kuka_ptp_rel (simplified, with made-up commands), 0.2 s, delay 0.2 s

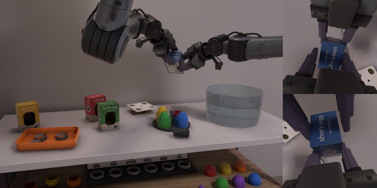R joints 2 15 -45 100 18 -30 -44, 521 -6 221, 84 35 -41, 53 -37 76, 48. L joints 6 20 -21 106 -43 -34 -52, 511 43 256, 55 -62 -56, -47 33 -82, 56. Torso joints 698. Base. Camera -522 402 371, 95 -21 -25, -21 -98 0

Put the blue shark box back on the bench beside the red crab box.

R: GRIP(44.0)
L: GRIP(50.5)
